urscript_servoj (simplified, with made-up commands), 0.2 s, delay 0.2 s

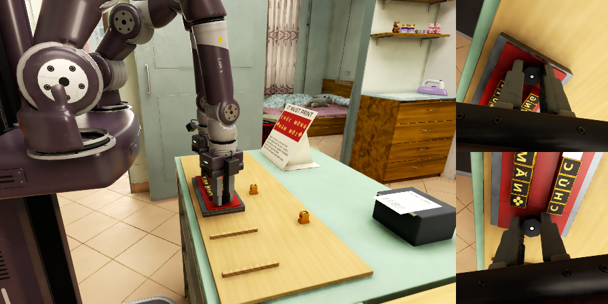R joints -19 22 42 105 0 11 87, 343 -90 51, -1 0 -100, 92 38 -1, 24. L joints -21 39 14 122 0 5 -51, 343 82 50, -1 0 -100, 94 33 -1, 24. Torso joints 688. Base. Camera 204 -662 375, 25 91 -32, 97 -26 0
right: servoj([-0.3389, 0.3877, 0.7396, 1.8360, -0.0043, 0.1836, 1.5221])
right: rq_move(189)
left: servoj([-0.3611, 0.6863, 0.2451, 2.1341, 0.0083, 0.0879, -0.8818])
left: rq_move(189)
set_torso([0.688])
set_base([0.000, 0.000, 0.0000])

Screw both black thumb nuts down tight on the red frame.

right: servoj([-0.3365, 0.3937, 0.7334, 1.8399, 0.0185, 0.1799, 2.0773])
right: rq_move(254)
left: servoj([-0.3659, 0.6890, 0.2376, 2.1403, -0.0730, 0.0863, -1.3413])
left: rq_move(255)
set_base([0.000, 0.000, -0.0004])
